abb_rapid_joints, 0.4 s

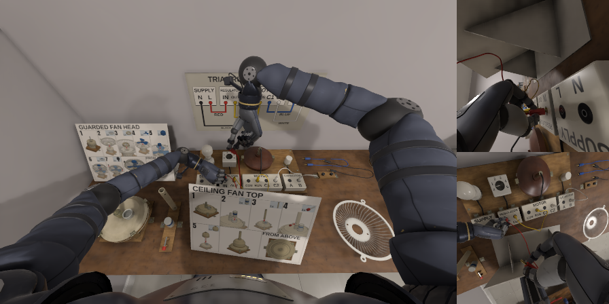R joints 90 22 -83 88 107 -101 122, 456 -13 345, -57 53 -63, 26 -61 -75, 0, tips 18 37 124, 18 58 127, 7 45 63, -10 43 56, -22 42 51. L joints 47 27 -70 64 124 -67 -155, 503 22 74, 30 -69 -65, 86 50 -13, 0, tips 14 -41 122, 15 -61 126, 7 -45 63, -10 -43 56, -22 -42 51. Torso joints 807. Base. Head 0 50. Camera 124 1 714, 65 0 -76, 0 -100 0
T_ROB_R: MoveAbsJ [90.2,22.4,-83.1,87.6,107.4,-101.0,122.5], vmax, fine, tool0;
T_ROB_R: g_MoveTo 0.0;
T_ROB_R: Set_thumb [18.3,36.9,124.5];
T_ROB_R: Set_index [18.0,58.5,126.9];
T_ROB_R: Set_middle [6.6,45.1,63.0];
T_ROB_R: Set_ring [-10.5,43.2,55.5];
T_ROB_R: Set_little [-22.1,41.6,50.5];
T_ROB_L: MoveAbsJ [46.6,26.7,-69.8,63.8,124.3,-66.8,-155.2], vmax, fine, tool0;
T_ROB_L: g_MoveTo 0.0;
T_ROB_L: Set_thumb [13.6,-40.8,122.2];
T_ROB_L: Set_index [15.3,-61.1,126.4];
T_ROB_L: Set_middle [6.8,-45.1,63.1];
T_ROB_L: Set_ring [-10.2,-42.9,56.3];
T_ROB_L: Set_little [-21.6,-41.9,51.3];
Set_torso [806.7];
Set_base [0.0,0.0,0.0];
Set_head [0.1,49.9];

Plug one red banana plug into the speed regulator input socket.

T_ROB_R: MoveAbsJ [90.2,22.3,-83.1,87.2,107.4,-101.1,122.2], vmax, fine, tool0;
T_ROB_R: Set_thumb [19.8,54.9,117.5];
T_ROB_R: Set_index [18.8,38.5,119.2];
T_ROB_R: Set_middle [6.7,44.3,62.9];
T_ROB_R: Set_ring [-10.3,42.7,55.7];
T_ROB_R: Set_little [-21.7,41.6,50.5];
T_ROB_L: MoveAbsJ [46.2,26.5,-69.9,63.1,124.0,-67.1,-155.4], vmax, fine, tool0;
T_ROB_L: Set_thumb [19.1,-70.2,106.4];
T_ROB_L: Set_index [25.3,-17.0,99.9];
T_ROB_L: Set_middle [6.7,-45.1,63.0];
T_ROB_L: Set_ring [-10.3,-43.1,56.0];
T_ROB_L: Set_little [-21.8,-41.8,51.8];
Set_head [0.1,49.8];
